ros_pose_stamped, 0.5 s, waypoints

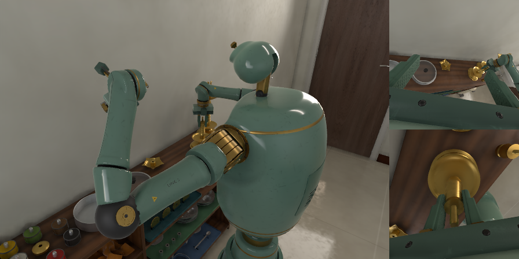R 534 -343 946, 0 -1 -100, -73 -69 0, 27. L 382 295 1322, 72 -51 -47, -35 -85 39, 110. Base. Camera -266 792 1621, 54 -71 -45, -79 -61 2
right_pose: {position: {x: 0.5338, y: -0.3431, z: 0.9464}, orientation: {x: 0.918, y: -0.396, z: 0.003, w: 0.003}}
right_gripper: {position: 0.0269}
left_pose: {position: {x: 0.3816, y: 0.2951, z: 1.3223}, orientation: {x: 0.854, y: -0.070, z: 0.444, w: 0.262}}
left_gripper: {position: 0.1100}
base: {forward: 0.0000, left: 0.0000, turn_left: 0.000}

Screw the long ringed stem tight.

right_pose: {position: {x: 0.5328, y: -0.3446, z: 0.9476}, orientation: {x: 0.542, y: -0.840, z: 0.005, w: 0.000}}
right_gripper: {position: 0.0168}
left_pose: {position: {x: 0.3806, y: 0.2947, z: 1.3225}, orientation: {x: 0.854, y: -0.070, z: 0.444, w: 0.262}}
base: {forward: 0.0003, left: 0.0005, turn_left: 0.001}
